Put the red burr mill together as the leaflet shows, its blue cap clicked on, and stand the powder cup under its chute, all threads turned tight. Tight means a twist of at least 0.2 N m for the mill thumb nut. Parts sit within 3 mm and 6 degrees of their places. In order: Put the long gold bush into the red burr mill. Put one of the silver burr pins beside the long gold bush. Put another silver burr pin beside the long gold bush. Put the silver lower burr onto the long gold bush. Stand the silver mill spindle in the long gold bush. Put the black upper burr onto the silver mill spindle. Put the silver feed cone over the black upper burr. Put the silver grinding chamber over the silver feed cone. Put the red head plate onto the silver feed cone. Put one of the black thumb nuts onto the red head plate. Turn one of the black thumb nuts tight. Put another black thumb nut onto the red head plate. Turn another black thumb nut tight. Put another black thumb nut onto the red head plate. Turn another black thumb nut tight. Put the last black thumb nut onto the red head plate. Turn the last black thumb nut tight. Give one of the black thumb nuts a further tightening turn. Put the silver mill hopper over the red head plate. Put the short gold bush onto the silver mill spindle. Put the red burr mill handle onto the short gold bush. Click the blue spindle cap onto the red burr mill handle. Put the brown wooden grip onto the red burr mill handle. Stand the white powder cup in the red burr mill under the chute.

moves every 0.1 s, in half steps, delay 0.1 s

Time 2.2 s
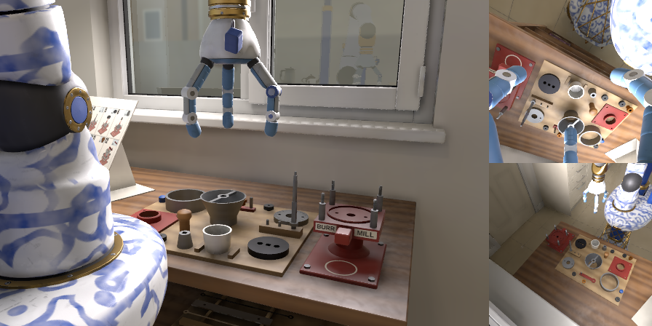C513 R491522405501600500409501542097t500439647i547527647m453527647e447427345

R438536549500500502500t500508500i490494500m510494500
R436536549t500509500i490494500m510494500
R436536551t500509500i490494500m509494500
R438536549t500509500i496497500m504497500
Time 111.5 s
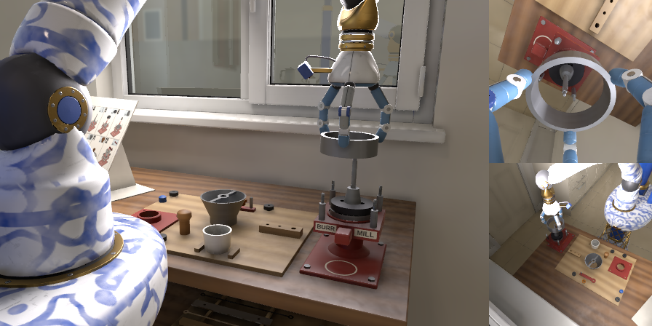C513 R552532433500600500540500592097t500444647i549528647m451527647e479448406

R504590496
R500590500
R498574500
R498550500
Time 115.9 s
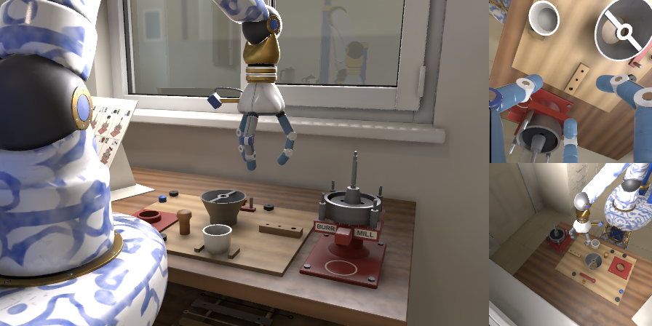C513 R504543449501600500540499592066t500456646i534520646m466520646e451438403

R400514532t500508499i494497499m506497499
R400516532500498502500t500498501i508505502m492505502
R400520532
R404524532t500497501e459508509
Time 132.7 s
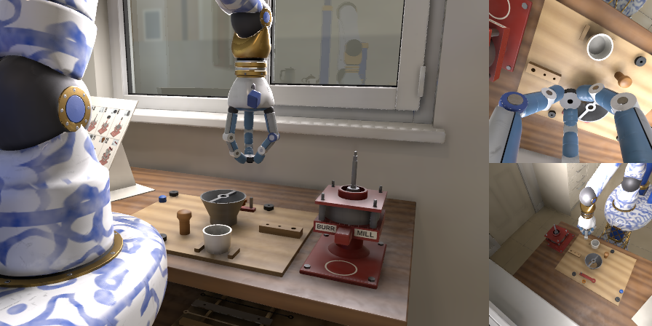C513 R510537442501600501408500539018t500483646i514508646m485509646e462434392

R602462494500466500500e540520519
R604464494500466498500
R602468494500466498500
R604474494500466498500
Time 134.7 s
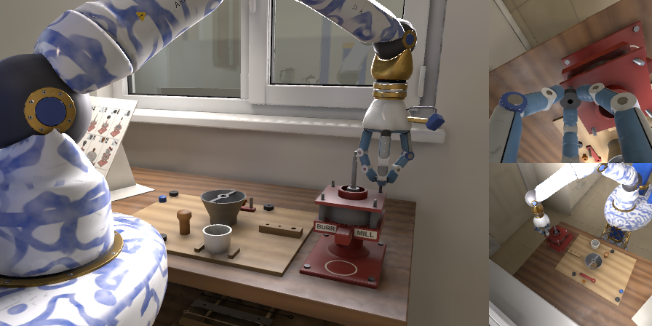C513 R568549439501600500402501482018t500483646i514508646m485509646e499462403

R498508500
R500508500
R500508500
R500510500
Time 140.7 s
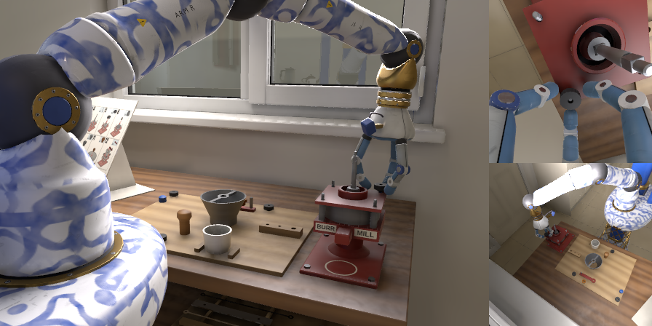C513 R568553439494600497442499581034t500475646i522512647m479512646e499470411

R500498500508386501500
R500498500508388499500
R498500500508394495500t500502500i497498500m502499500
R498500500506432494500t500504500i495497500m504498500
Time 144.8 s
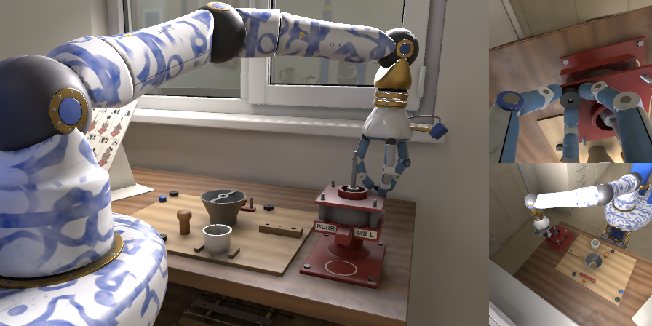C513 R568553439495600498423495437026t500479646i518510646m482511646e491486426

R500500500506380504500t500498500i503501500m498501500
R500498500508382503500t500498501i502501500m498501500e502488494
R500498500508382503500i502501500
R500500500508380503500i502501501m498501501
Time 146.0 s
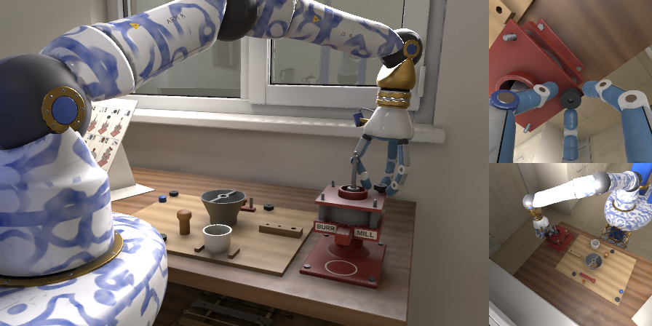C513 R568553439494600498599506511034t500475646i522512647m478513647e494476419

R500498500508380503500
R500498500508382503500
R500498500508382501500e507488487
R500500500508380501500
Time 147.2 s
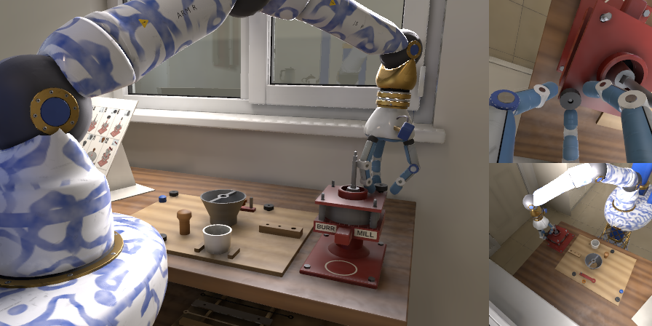C513 R568553439496600498406497534034t500475646i522512647m478513647e500467408

R498502498505476492500i495497499
Rt500505500i495498499m505497499
R500498500500500498500t500501500i498500499m501499499
Rt500504498i493496497m507496497
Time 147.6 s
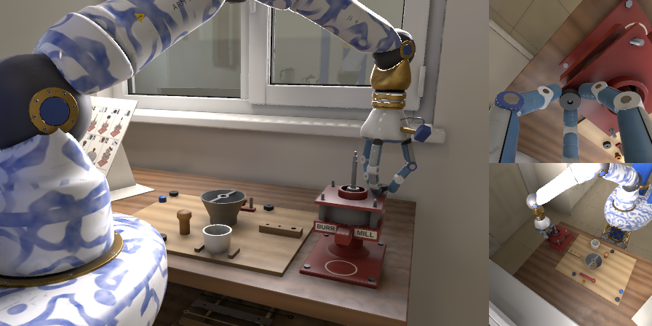C513 R568553439501600500401501514023t500480646i517509646m483510647e498464408

Rt500509496i488493494m513492494
R500500500500510500500t500508496m512493494
R500500500500550500500t500509496i487493493m513492493
R500498500500594500500t500509496i486493493m513492493
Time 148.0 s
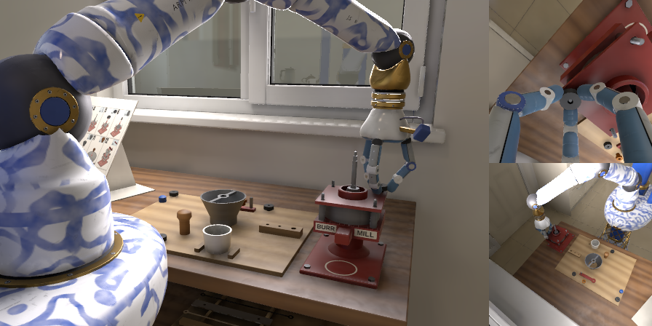C513 R568553439501600500402501521019t500482645i516508646m485509646e497465409

R500498500500616500500t500510496i485493492m514491492
R500498500500620500500t500511495i483492491m516490491e484512525
R500498500500620500500t500513494i481491490m517489490
R500498500500620500500
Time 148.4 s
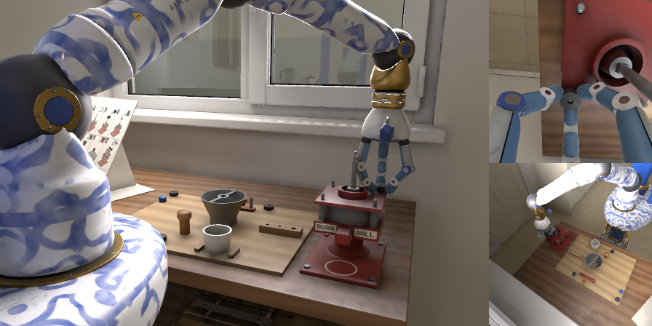C513 R568553439501600500451500587019t500482646i515508646m486509646e494467413

R500498500500620500500i482491490
R500498500500620500500t500512494m516490490e488516521
R500498500500618500500i483492490
R500498500500620500500
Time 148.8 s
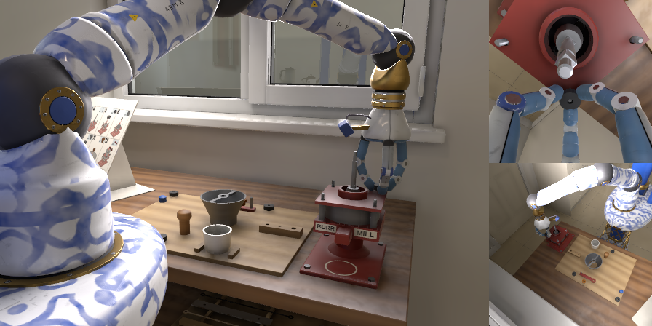C513 R568553439501600501538499593019t500482646i515508646m485509646e492470417

R500498500500620500500
R500498500500620500500t500511495i484493491m515491491e490518521
R500498500500620500500
R498498500500620500500
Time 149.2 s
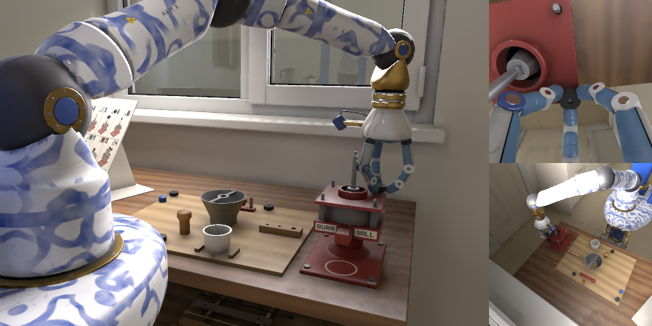C513 R568553439501600500596499528019t500482646i515508646m485509646e490474421

R500498500500618500500
R500498500500622500500e491522517
R500498500500620500500
R498498500500618500500
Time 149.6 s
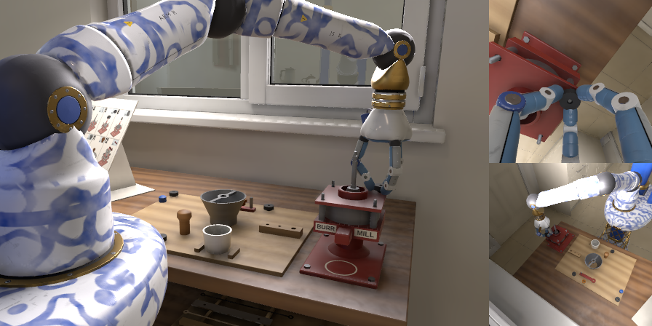C513 R568553439501600500582500442019t500482646i515508646m485509646e489478424

R500498500500620500500
R500498500500618500500e493520513
R500498500500618500500
R500498500500620500500
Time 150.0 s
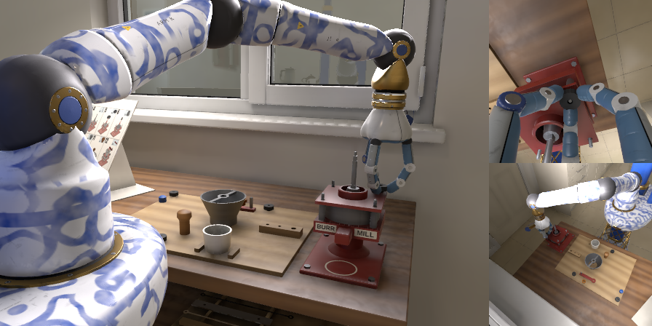C513 R568553439501600500506500400019t500482646i515508646m485509646e488481427

R500500500500620500500e495518510
R500498500498618500500t500508496i488494494m512492493
R500498502498620500500t500503499i496498498m504497498
R500498500500612500500t500499500i500501500m499500500e498514506
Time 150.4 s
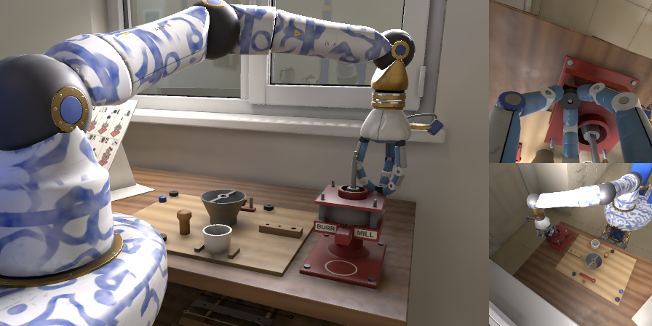C513 R568553439500600500426500433019t500482645i515509646m485509646e487485428

R500498500498570502500t500498500i501500500m499500500
R500498500496516506500t500498500i501501500m498500500
R500498500499454510500t500498500i501501500m498501500
R502498500501406510500t500497500i502502500m497502500
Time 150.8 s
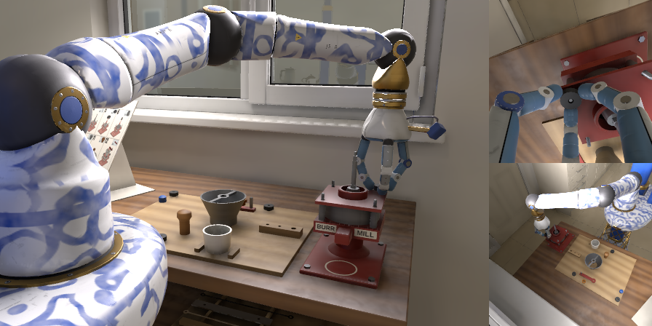C513 R568553439497600499407497462024t500480646i517510646m483510646e490486427

R502498500505386508500e515498489
R500500500506382506500m498501500
R500502500508380503500t500499500i502501500m498501500
R500500498508382503500t500498500i502501500m498501500
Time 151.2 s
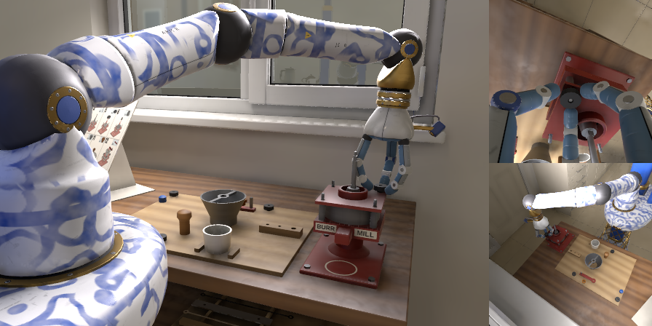C513 R568553439494600497466495406029t500477646i519511646m480512646e492484425

R500498498508382503500t500498501i502501500e501484492
R500498500508380503500
R500498502508380503500
R500500500508382503500e501486490
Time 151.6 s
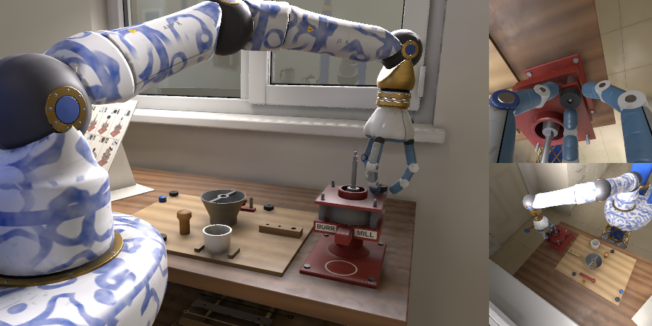C513 R568553439494600497553501415033t500475647i521512646m479512646e493481423

R500500498508382503500
R500500500508380503500
R500498500508380503500e503486490
R500498500508380503500
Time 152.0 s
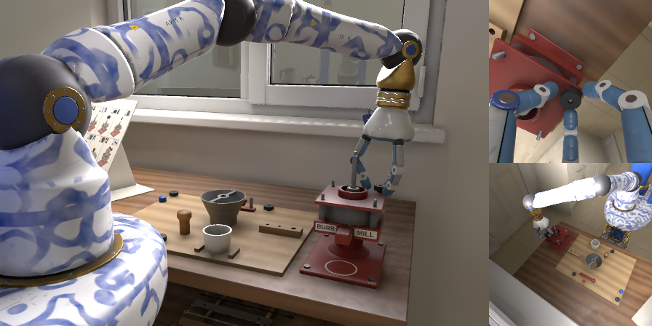C513 R568553439494600498599505488033t500475647i521512646m479512646e494478421

R500500500508384503500
R500500500508382503500
R500500500508382503500e505488486
R500498500508382503500
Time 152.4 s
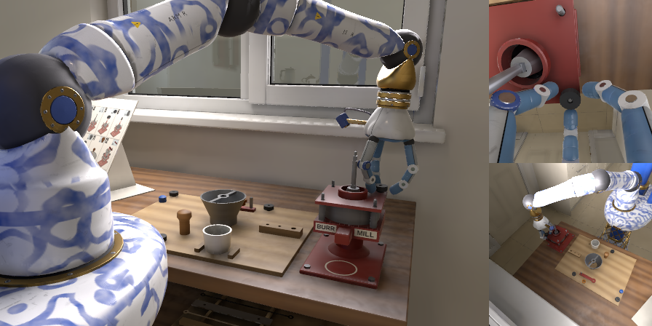C513 R568553439494600498572506569033t500475647i521512646m479512646e495474418

R500498500508382503500
R500500500508382501500e505488488
R500500500508382501500
R498500500506382504500
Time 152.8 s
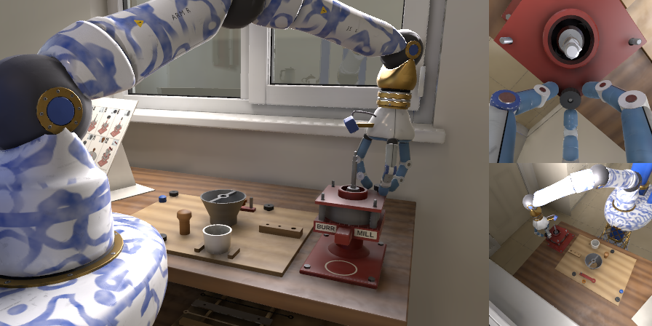C513 R568553439495600498492501600033t500475647i521512646m479512646e497472414

R500498500506380504500
R500498500508380501500e507488485
R498498500508382499500
R498500498508390495500t500503500i498499500m502499500
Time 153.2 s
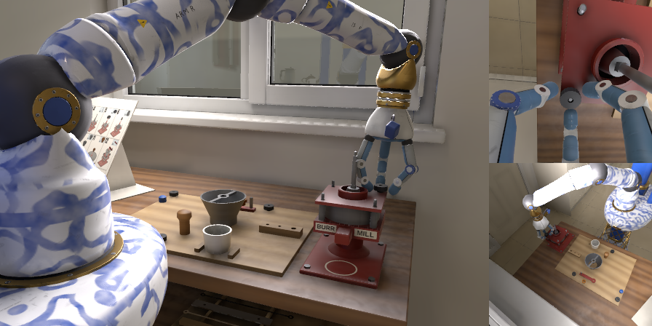C513 R568553439495600498411497546033t500475647i521512646m479512646e499469411

R500500498508432493500t500506500i496498500m504498500
R500500498505476492500
R498500500t500505500i496498500m504497500
Rt500501500i499500500m500499500
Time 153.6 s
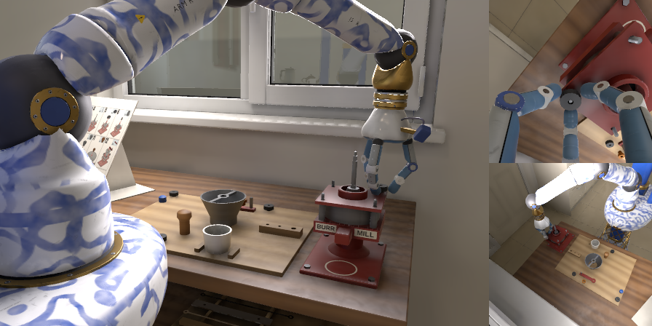C513 R568553439501600500401501517024t500481647i518510646m482510646e497465408

R500500500t500506497i494496497m506496497
Rt500510495i489493494m511494494
R500500500500508500500t500512494i486492492m514492492
R500500500500550500500t500513494i485491492m515491492
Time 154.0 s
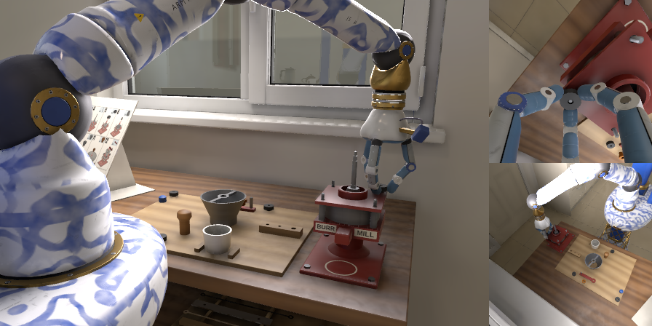C513 R568553439501600500402501520019t500483646i516509645m485509645e497465409

R500498500500594500500t500514493i483491490m516490491e488510521
R500498500500616500500t500515493i482490490m517489490
R500498500500620500500m516490490
R500498500500620500500m516490491
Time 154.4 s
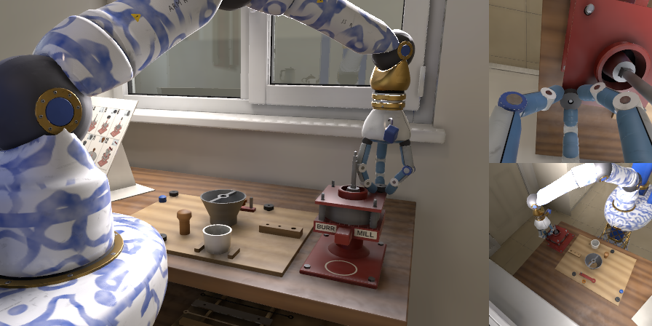C513 R568553439501600501445500583018t500483646i515509645m485509645e494467413

R500498500498618500500e488516523
R500498500500618500500t500514493i483491490m515490491
R500498500500618500500
R500498500500618500500t500513494i484492491m514490492e490518521
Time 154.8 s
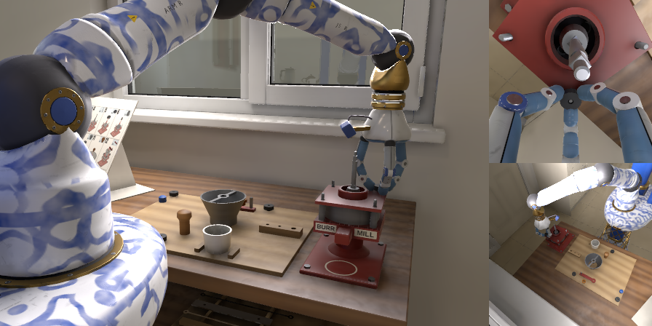C513 R568553439501600500530499596019t500483646i515509645m485509645e492470417

R500498500500622500500
R500498500500620500500
R500498500500620500500
R500498500500618500500t500512494i485492492m514491492e491518517
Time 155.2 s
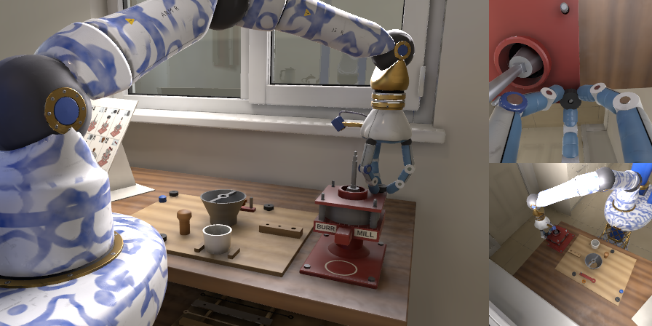C513 R568553439501600500593499536019t500483646i515509645m485509645e490473421

R500498500500620500500i486492492
R500498500500618500500m513492492
R500498500500620498500e491516515
R500498500500620498500
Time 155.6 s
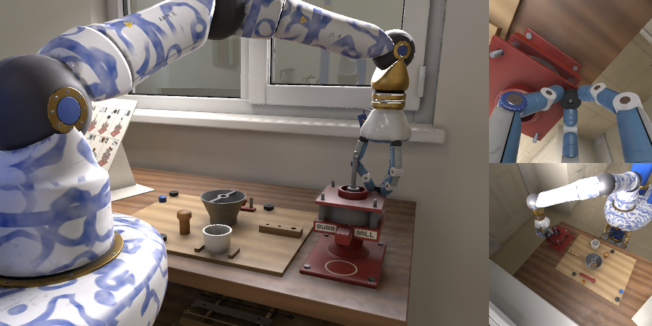C513 R568553439501600500587500450019t500483646i515509645m485509645e489477424

R500498500500622500500e493522515
R502498500500620500500
R500498500500620500500m514490492
R500498500500620500500
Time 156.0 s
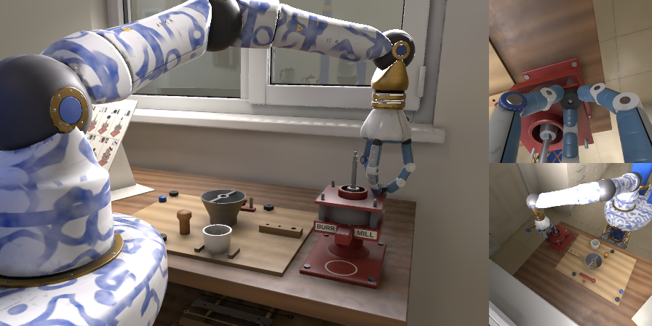C513 R568553439500600500514500401019t500483646i515509645m485509645e488481427

R500498500500620500500e495520510
R500498500500620498500
R500498500498620500500t500509496i489493494m512493494
R500498500500620500500t500503498i496498498m504497498e499516508
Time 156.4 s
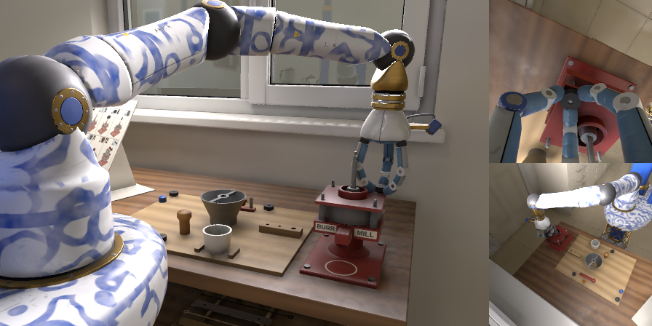C513 R568553439501600500432501427019t500483646i515509645m485509645e487485428

R500498500500612500500t500499500i500501500m499500500
R500498500498570504500t500499500i501501500m499500500
R500498500497516508500t500498500i501501500m498501500
R500498500497454510500t500498500i501501500m498501500
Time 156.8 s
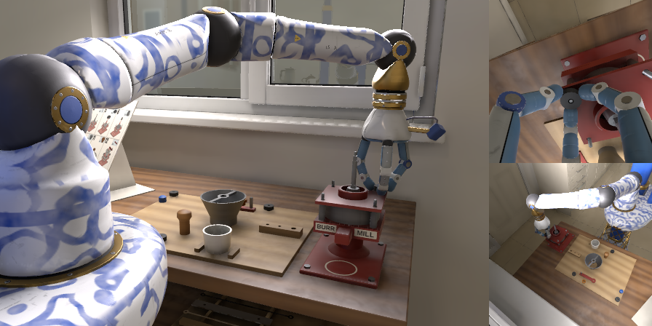C513 R568553439498600499405498470023t500481646i517510646m483510646e489487428

R500498500501406510500t500497500i502502500m497501500e521502486
R502498500504386506500i502501500
R500500498508382503500t500497500
R500500500508380503500i502500500m498501500
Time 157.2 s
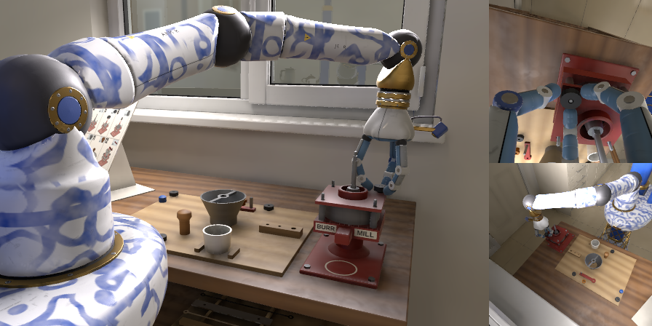C513 R568553439494600498453495412029t500478646i519512646m480511646e492486426

R500500500508380503500t500498500e504490494
R500498500508382503500i502501500
R500498500508380503500i502501501m499501501
R500500498508380503500
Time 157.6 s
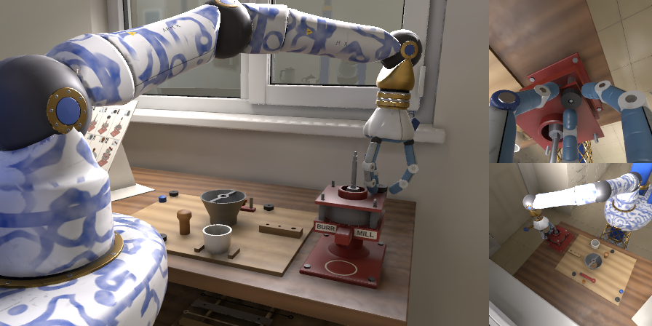C513 R568553439494600498550501413033t500476646i521512646m479512646e492483424

R500500500508380503500t500499500e502490494
R500500500508382503500
R500498500508380503500
R500498500508380503500
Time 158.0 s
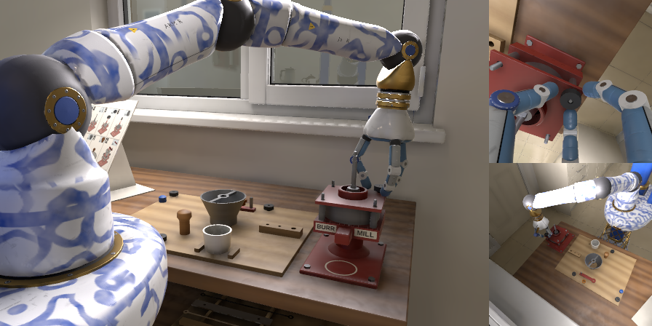C513 R568553439494600498596505473034t500475646i522513647m478512647e493479422

R500500500508380503500
R500500500508380503500e505486488
R500500500508382501500
R500498500508382501500
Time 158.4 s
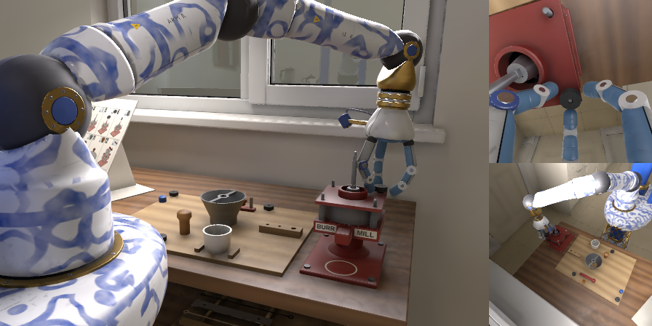C513 R568553439494600498581506559034t500475646i522513647m478512647e494476419

R500498498506382504500e507490487
R500498500506382504500
R500500502508380503500
R500500498508382503500
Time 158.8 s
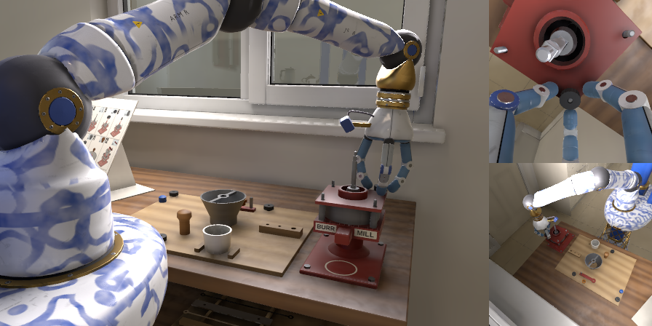C513 R568553439494600498494502600034t500475646i522513647m478512647e496473416

R500500498508382503500e507490487
R500500500508382503500
R500498502508380501500
R500498500508380497500
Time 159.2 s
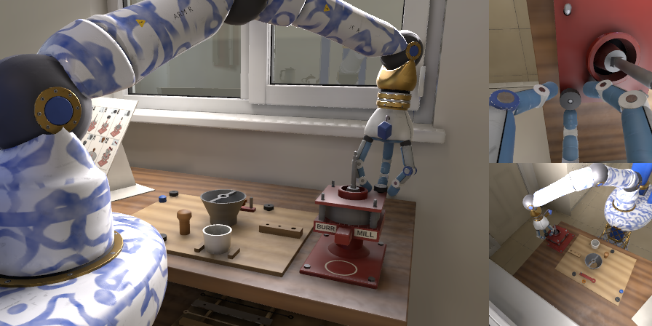C513 R568553439494600498425497566034t500475646i522513647m478512647e498470412

R498500498508390495500t500502501i497498500m503498500
R498500500506432494500t500504501i495497500m505497500
R498500500503476492500t500505500e484482501
Rt500506500i495497500m505497500
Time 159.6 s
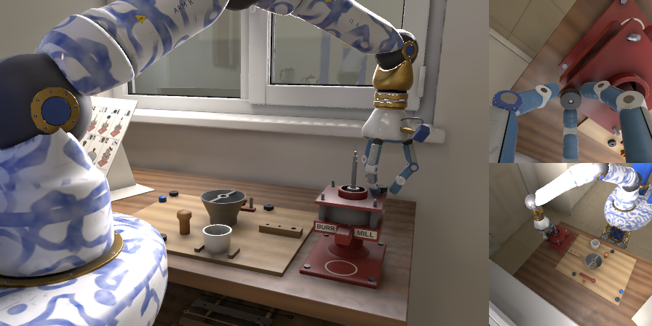C513 R568553439500600500402500519027t500478647i518511647m481510647e497466410

Rt500503498i497498498m505498497
Rt500507496i491495495m511495494
Rt500509495i488493493m514493492
R500500498500508500500t500509496i488493493
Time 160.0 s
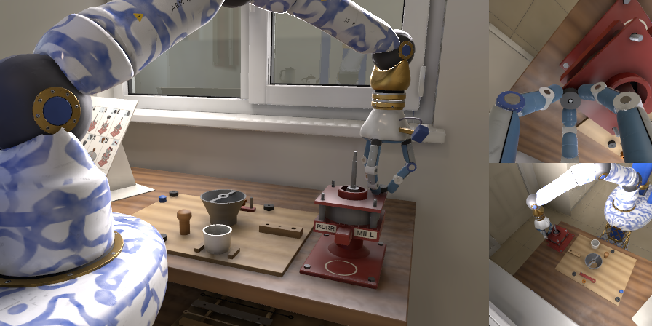C513 R568553439501600500402501519020t500482645i516509645m485508645e496465410

R500500500500550498500t500509496i487492493
R500498500500594498500t500510496m512493494
R500498500500614500500t500510495i485492492m513492493e488512521
R500498498500620500500t500512494i483491490m515491491
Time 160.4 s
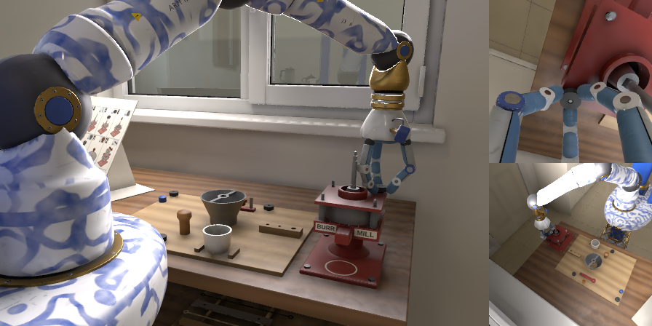C513 R568553439501600500436501577019t500482645i516509645m485508645e495467413

R500498498500622500500t500514493i481489489m517490490
R500498500500622500500i480489488m519489489e490516521
R500498500500620500500t500514493
R500498500500620500500
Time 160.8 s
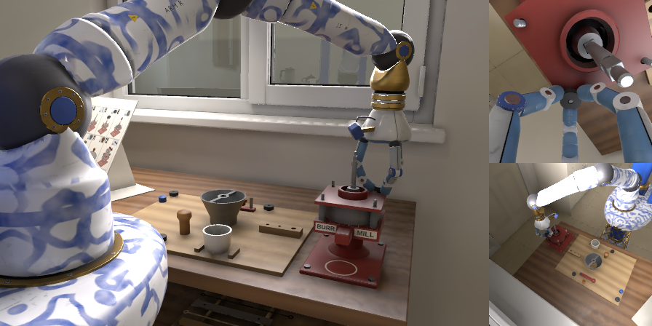C513 R568553439501600500510500600018t500482645i515509645m485508645e492470417

R500498498500620500500e489518519
R500498500500618500500
R500498500500618500500
R500498500500610500500
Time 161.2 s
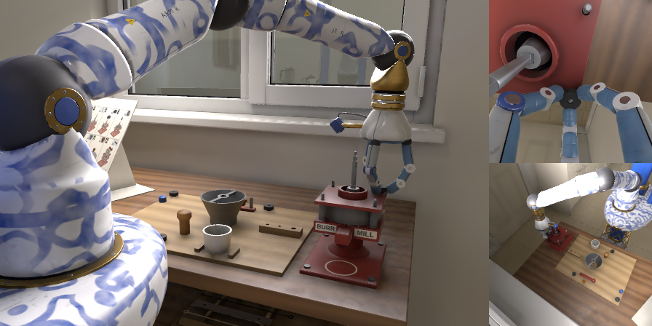C513 R568553439501600500584499554018t500482645i515509645m485508645e490473421

R500498500500568500500e493512513
R500498500500524500500
Rt500512494i484490490m515492491
Rt500509496i488492493m512494494
